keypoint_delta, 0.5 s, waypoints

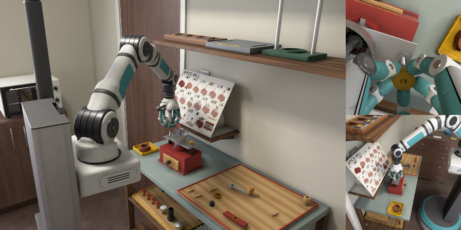R -18 614 1553, 1 100 0, -8 0 100, 23, tips 0 -19 146, 19 -6 146, 12 16 145, -11 16 145, -18 -6 145. Camera 818, 0 34 94, 100 0 0

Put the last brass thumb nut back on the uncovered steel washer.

R503520502496500511498500483t500512493i481504489m490486491r510485490l518506490
